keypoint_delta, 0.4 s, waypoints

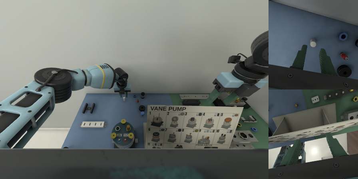R 330 300 230, 0 100 0, 100 0 -1, 60. L -78 554 473, 1 100 10, 100 -1 2, 31. Base. Head 0 46. Camera 622, 0 72 70, 100 0 0

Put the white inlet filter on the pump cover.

R500500500 L498529508 B500500500 E500497
